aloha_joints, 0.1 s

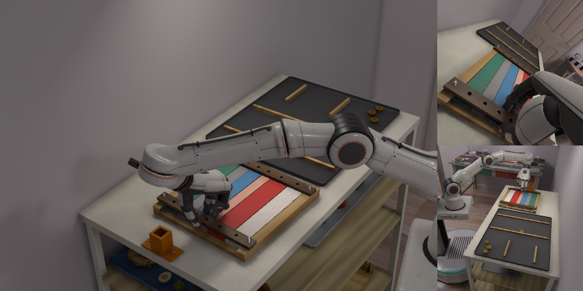R joints -26 53 47 -82 140 80, 679 166 48, -1 -4 -100, -34 -94 4, 26, tips 21 43 176, 34 90 177, 9 91 177, -15 61 80, -31 60 72. Torso joints 379. Base. Camera 121 1349 1132, 33 -77 -55, -93 -37 -4
[-0.445, 0.919, 0.815, -1.428, 2.436, 1.388, 0.19, 0.021, 0.043, 0.176, 0.034, 0.090, 0.177, 0.009, 0.091, 0.177, -0.015, 0.061, 0.080, -0.031, 0.060, 0.072, 0.379, 0.000, 0.000, 0.000]

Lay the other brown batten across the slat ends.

[-0.445, 0.919, 0.815, -1.425, 2.434, 1.389, 0.20, 0.021, 0.042, 0.176, 0.034, 0.092, 0.177, 0.009, 0.092, 0.177, -0.015, 0.061, 0.080, -0.031, 0.060, 0.072, 0.378, 0.000, 0.000, 0.000]
